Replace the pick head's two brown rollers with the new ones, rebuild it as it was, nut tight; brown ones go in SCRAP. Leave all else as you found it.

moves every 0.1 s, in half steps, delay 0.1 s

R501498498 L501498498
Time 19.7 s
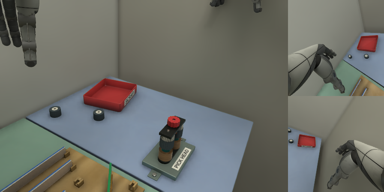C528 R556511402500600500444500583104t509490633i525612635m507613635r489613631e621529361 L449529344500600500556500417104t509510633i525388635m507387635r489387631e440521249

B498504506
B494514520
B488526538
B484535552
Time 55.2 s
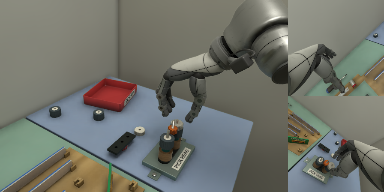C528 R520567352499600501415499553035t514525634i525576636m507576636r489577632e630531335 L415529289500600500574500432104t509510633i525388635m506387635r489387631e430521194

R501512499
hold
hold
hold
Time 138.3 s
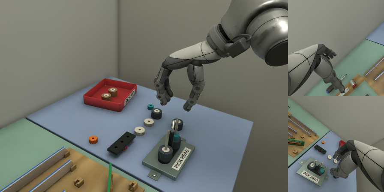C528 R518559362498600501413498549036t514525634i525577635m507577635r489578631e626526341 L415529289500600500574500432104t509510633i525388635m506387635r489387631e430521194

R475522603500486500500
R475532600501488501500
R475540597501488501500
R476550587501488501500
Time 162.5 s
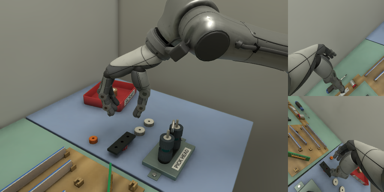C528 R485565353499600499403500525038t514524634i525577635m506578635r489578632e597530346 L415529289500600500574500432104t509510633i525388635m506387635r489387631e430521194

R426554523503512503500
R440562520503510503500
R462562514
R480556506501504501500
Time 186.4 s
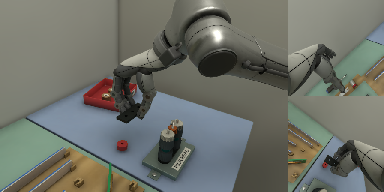C528 R498560351500600500415499553023t515531634i525570635m506570635r489569632e607535340 L415529289500600500574500432104t509510633i525388635m506387635r489387631e430521194

R583484485t500511497
R570498487t500511497
R553508490t500511497
R531514493t500511498
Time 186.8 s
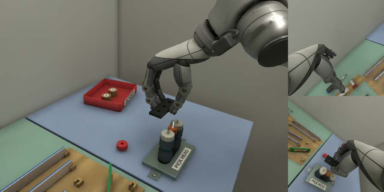C528 R514557348499600500415499553023t515531634i525570635m506570635r489569632e622533337 L416529289500600500574500432104t509510633i525388635m506387635r489387631e430521194

R513516495t500511498
Rt500511497
R501502499t500512497i500494499
R501498499t500512497
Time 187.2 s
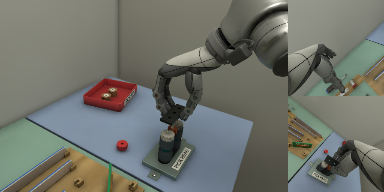C528 R517560348500600500415500552023t515531634i525570635m506570635r489569632e624534336 L415529289500600500574500432104t509510633i525388635m506387635r489387631e430521194

Rt500511497
Rt500511497
R500506497t500511497
R500514497t500511497
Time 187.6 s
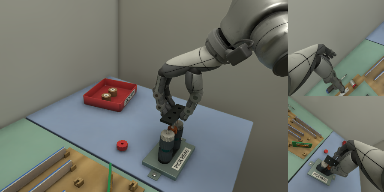C528 R517560348500600500415500552023t515531634i525570636m506570635r489569632e624534335 L415529289500600500574500432104t509510633i525388635m506387635r489387631e430521194

R501514499t500511497
R501510499t500511497
R501508499t500511497
R500508497t500511497
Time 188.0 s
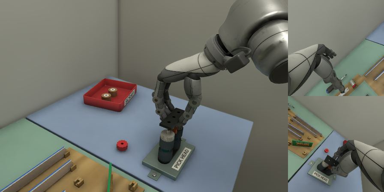C528 R517563348500600500415500552023t515531634i525570636m506570635r489569632e624535334 L415529289500600500574500432104t509510633i525388635m506387635r489387631e430521194

R500506497t500511497m500498499
Rt500511497
R501498499t500511497
Rt500512497
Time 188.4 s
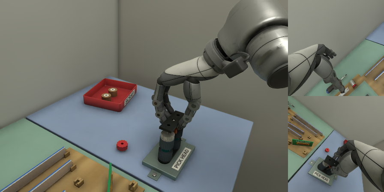C528 R517564348500600500415500552023t515530634i525570636m506570635r489569632e624535334 L415529289500600500574500432104t509510633i525388635m506387635r489387631e430521194

Rt500511497
R501504499t500511497
R501510499t500511497
R500512497t500511497
R500512497t500511497
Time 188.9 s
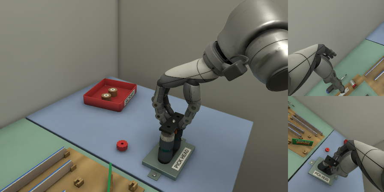C528 R517566348500600500415500552023t515530634i525569636m506570635r489569632e625536333 L415529289500600500574500432104t509510633i525388635m506387635r489387631e430521194

R501508499t500511497
Rt500512497
Rt500511497
R500498497t500511497
Rt500511497
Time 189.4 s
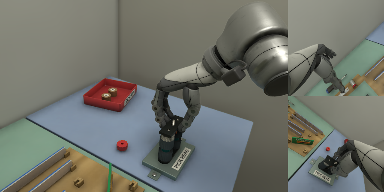C528 R517567348500600500415500552023t515530634i525569636m506570635r489569632e625536332 L415529289500600500574500432104t509510633i525388635m506387635r489387631e430521194

Rt500511497
Rt500506499i500497499m500499500r500499499
R501502499t500501500i500500501m500499500r500499500
Rt500499500i500501500m500501500r500501500
hold
Rt500499500i500501500m500502500r500502500
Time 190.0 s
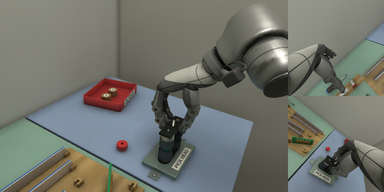C528 R517568348500600500415500552026t515529634i525570636m506571635r489570632e625537332 L415529289500600500574500432104t509510633i525388635m506387635r489387631e430521194

Ri500502500m500502500r500502500
R500492497t499495500i500505500m500505500r500505500
R500478497t499492500i500509500m500508500r500510500
R494464500m500507500
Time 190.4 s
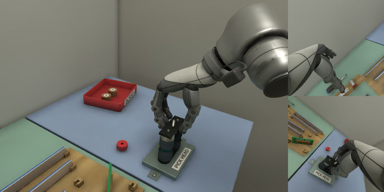C528 R517567348500600500415500552032t515526634i526574636m506575635r489574632e625536333 L415529289500600500574500432104t509510633i525388635m506387635r489387631e430521194

R482454502t499496500m500505500
R456460506t500499500i499502499e446488534
R425478512
R410504514
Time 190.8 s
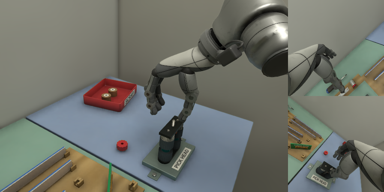C528 R510559349500600500415500552044t514520634i525580635m506581635r489581632e613534339 L416528289500600500574500432104t509510633i525388635m506387635r489387631e430521194

R411526513
R427550511
R449570507
R470576502
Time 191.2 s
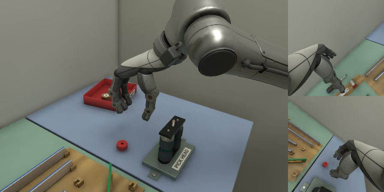C528 R492567352501600499415501552044t514521634i525581635m506581635r489582632e599539338 L415529289500600500574500432104t509510633i525388635m506387635r489387631e430521194

R486570500
R497554500
R501538499
R501520499
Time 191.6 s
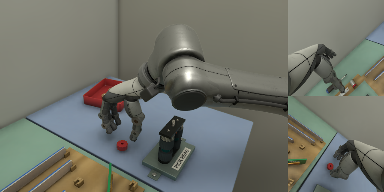C528 R489580353500600500415501552044t514521634i525581635m506581635r489582632e598543333 L415529289500600500574500432104t509510633i525388635m506387635r489387631e430521194

hold
hold
hold
R503512497t501504500i500497500m500496500r500496500
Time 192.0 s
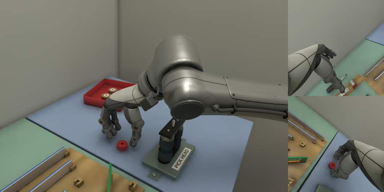C528 R489582353500600500415500552044t514521634i525581635m506581635r489582632e598543333 L415529289500600500574500432104t509510633i525388635m506387635r489387631e430521194

R504526498t501507500i500494500m500493500r500492500
R504522498t502510500i500491500m500490500r500490500
R503512497t502511500i500490500m500489500r500489500
Rt501509500i500490500m500495500r500494500
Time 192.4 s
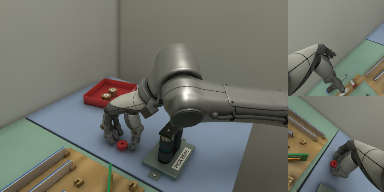C528 R489586353500600500415500553028t515529634i525574635m506573635r489573632e599545331 L415529289500600500574500432104t509510633i525388635m506387635r489387631e430521194

Rt500503500i500496500m500495500r500495500
Rt500500499i500500499m500499500r500496500
Rt500505498i500499499m500498499
Rt501510497i499496499m500497499
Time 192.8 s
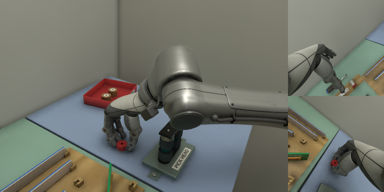C528 R489587352500600500415500553022t515531634i525570635m506569636r489566632e599545331 L415529289500600500574500432104t509510633i525388635m506387635r489387631e430521194

R501496499t501511497i499495499m500497498
R501484499t501510498i499494499m500496499r500499500
R501466499t500509498m500495498
R504440498t500509498
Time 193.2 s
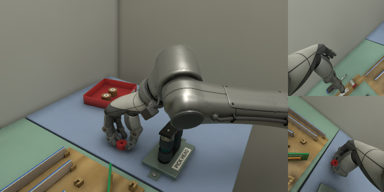C528 R489585352500600500415500553020t516533634i525570635m507569636r489564632e599544332 L415529289500600500574500432104t509510633i525388635m506387635r489387631e430521194

R508418497t500509497e497472533
R520404497t500509497
R534402493t500509497
R552420489t500509498
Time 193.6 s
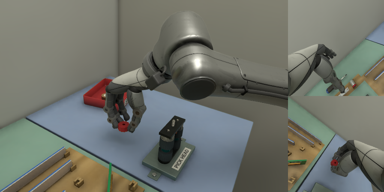C528 R492567352500600500415500553020t516533633i525569635m507569635r489564632e601538339 L415529289500600500574500432104t509510633i525388635m506387635r489387631e430521194

R569440485t500509498
R582464483t500509498
R584480483t500510498m500496499
R575492485t500510498
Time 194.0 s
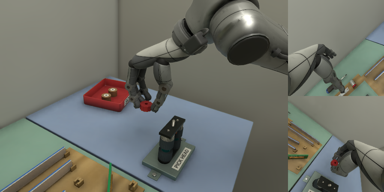C528 R507556349499600500415499553020t516533634i525569635m507568635r489564632e615534339 L415529289500600500574500432104t509510633i525388635m506387635r489387631e430521194

R558500488t500510498
R532508492t500510497
R514512497t500509497
R504508498t500509497
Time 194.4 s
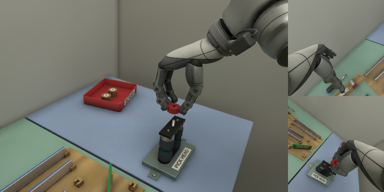C528 R517557347500600500415500552020t516533634i525569635m507569636r489564632e623533336 L416529289500600500574500432104t509510633i525388635m506387635r489387631e430521194

Rt500509497
Rt500509498
Rt500509498
Rt500509498
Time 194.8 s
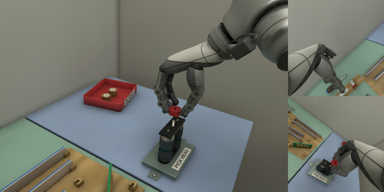C528 R517558347500600500415500552020t516533634i525569635m507569636r489564632e624533336 L415529289500600500574500432104t509510633i525388635m506387635r489387631e430521194

R500506497t500509498
R500512497t500509497
R501514499t500509497
R501510499t500509497
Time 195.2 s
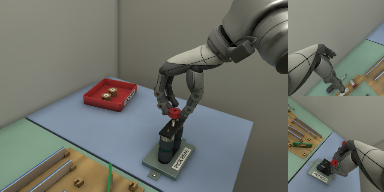C528 R517559347500600500415500552020t516533634i525569635m507569636r489564632e624534335 L415529289500600500574500432104t509510633i525388635m506387635r489387631e430521194

R501508499t500509498
R500508497t500509498
R501506496t500509498
Rt500509498
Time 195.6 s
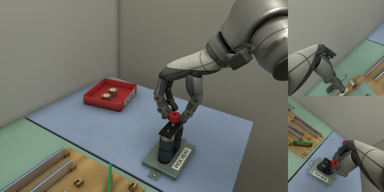C528 R517562347500600500415500552020t516533634i525569635m507568636r489564632e624535334 L415529289500600500574500432104t509510633i525388635m506387635r489387631e430521194

R501498499t500509498
Rt500509498
Rt500507499i500496499m500497499
R501504499t500502500i500499500m500499500
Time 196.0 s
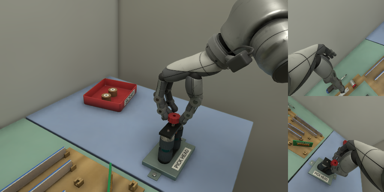C528 R517562347500600500415500552020t516533634i525569635m507568636r489564632e624534334 L415529289500600500574500432104t509510633i525388635m506387635r489387631e430521194

R501508499t500500499i500501500m500501500
Rt500500499r500501500
Rt500499500i500501500m500501500r500502500
Rt500499500i500501500m500501500
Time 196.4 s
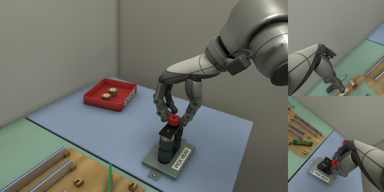C528 R517563347500600500415500552023t515531634i525570636m507570636r489565632e625535334 L415529289500600500574500432104t509510633i525388635m506387635r489387631e430521194

R497498494t500497500i500503500m500504500r500504500
R475500485500498500500t499494500i500506500m500508500r500508500
R461500471500496500500m500506500r500510500
R484498452500494500500r500509500
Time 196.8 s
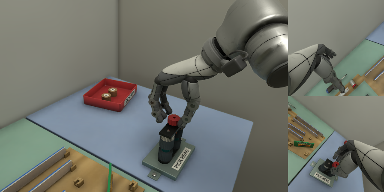C528 R513563345500600500414500551034t514526634i525576636m507577636r489572632e620537334 L416529289500600500574500432104t509510633i525388635m506387635r489387631e430521194

R521498446500494500500
R542498487501494501500
R545498540499492501500
R542500569499494499500e553444525
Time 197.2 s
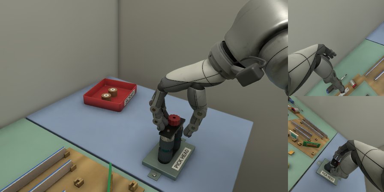C528 R518563342499600500411499546038t514525634i525577636m508582637r489583632e627535333 L415529288500600500574500432104t509510633i525388635m506387635r489387631e430521194

R533502573500496500500m499495498r500493498
R497502552500496500500m499493498r500498499
R460500522500494500500i499494499m500498499
R444496472501494499500i500499499m500500501r500501501
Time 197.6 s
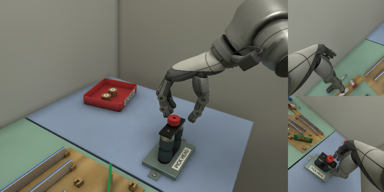C528 R518564353500600499409500542036t514524634i525577636m507576635r489576631e628529338 L416528289500600500574500432104t509510633i525388635m506387635r489387631e430521194

R455496428500494500500m500501500
R495496415501494501500i500501500
R529496434501494501500t501506500
R542498490500494500500t500502500
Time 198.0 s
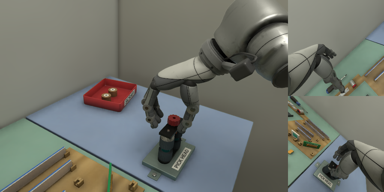C528 R515563338500600500408500538037t514524634i525577635m507577635r489577632e625534335 L415529289500600500574500432104t509510633i525388635m506387635r489387631e430521194

R540500545500494500500
R532502574499494499500r499495499
R525502576499494499500r499494498
R492500553500496500500t500499500m499494499r500499499
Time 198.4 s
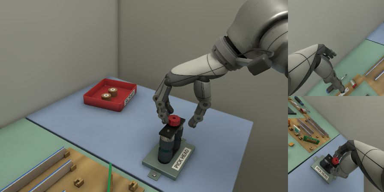C528 R521564350500600500406500533038t514525634i526581636m507578635r488577631e633525338 L415529289500600500574500432104t509510633i525388635m506387635r489387631e430521194

R458498518500496500500i499495500m500498500
R449496463500494500500
R465496420501494501500m500501500
R503496415501494501500i500501500
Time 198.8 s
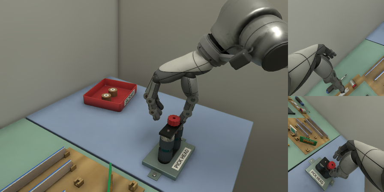C528 R513564345500600500404500529040t513520635i525576636m507576635r489577631e625529339 L415529289500600500574500432104t509510633i525388635m506387635r489387631e430521194

R538498439500494500500t501506499
R542498496500494500500t500502500i500501500
R533500550500494500500
R524502577499494499500
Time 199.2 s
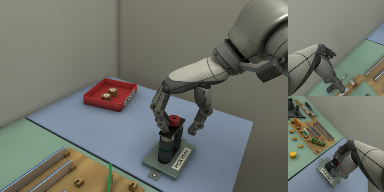C528 R519563342500600500403499524038t514525634i525577636m507581636r489582632e631525338 L415528288500600500574500432104t509510633i525388635m506387635r489387631e430521194

R516500579499494499500m500495500r500494500
R486498550500496500500i500497499m500494499r500499500
R456498511501496501500i499495499m500499500
R452498458501494501500i500499500
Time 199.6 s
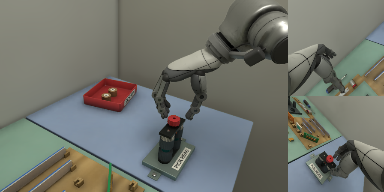C528 R517564353500600500402500520036t514525634i525577635m507576635r489577631e629521343 L416529289500600500574500432104t509510633i525388635m506387635r489387631e430521194

R473498417500494500500
R513496416500494500500
R544496445500494500500t501506499
R544498500500494500500t500501500
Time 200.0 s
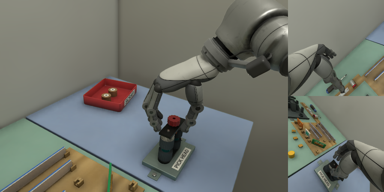C528 R517563339500600500401500516036t514525634i525577636m507577635r489577631e630525340 L415529289500600500574500432104t509510633i525388635m506387635r489387631e430521194

R526500552500494500500
R514502579500494500500
R507502580500494500500r499494499
R480500550500494500500m499494499r500499500
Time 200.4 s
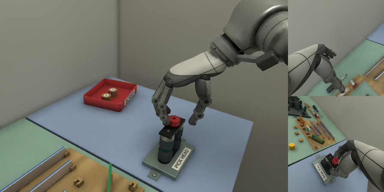C528 R520564351500600500400500510039t514524634i526581636m507578636r489577631e634516344 L415529289500600500574500432104t509510633i525388635m506387635r489387631e430521194

R456498511500496500500i499495499m500499500
R474496475500496500500i500499500
R506496456500494500500
R516496466
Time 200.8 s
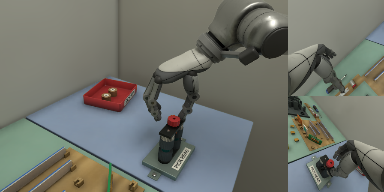C528 R516564349500600499400500506036t514524634i525577636m507577635r489577631e629517345 L415529289500600500574500432104t509510633i525388635m506387635r489387631e430521194

hold
hold
hold
hold
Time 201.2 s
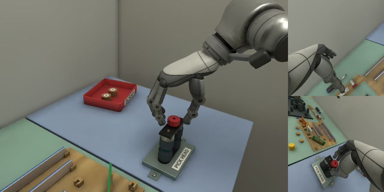C528 R517564347500600499400500505036t514524634i525577636m507577635r489577631e630517345 L415529289500600500574500432104t509510633i525388635m506387635r489387631e430521194

hold
R486496474
R479498453
R507498449
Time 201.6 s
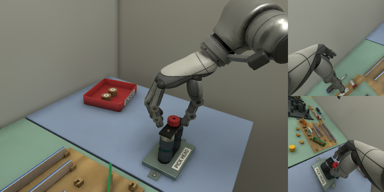C528 R514564343500600499400500506036t514524634i525577636m507577635r489577631e627521344 L416529289500600500574500432104t509510633i525388635m506387635r489387631e430521194

R541498462
R541498506
R520498552
R508500579
